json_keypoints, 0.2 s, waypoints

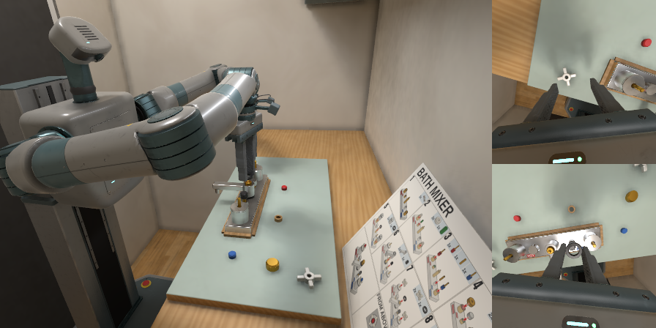R 507 40 172, 0 -1 -100, -26 -97 1, 36. L 436 369 107, 0 -1 -100, 48 -88 1, 73. Base. Camera 713 -698 556, -25 87 -42, 97 25 -5
{"right": {"points": [506.9, 40.3, 292.1, 513.8, 66.7, 171.9, 499.3, 12.3, 172.3]}, "left": {"points": [436.3, 369.7, 226.5, 458.3, 327.7, 106.8, 413.2, 409.5, 106.3]}, "base": [0.0, 0.0, 0.000]}

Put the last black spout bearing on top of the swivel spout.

{"right": {"points": [491.3, 101.0, 291.2, 498.0, 126.4, 171.3, 484.5, 75.8, 171.2]}, "left": {"points": [431.3, 390.4, 192.3, 455.9, 350.9, 72.2, 405.1, 429.4, 72.4]}}
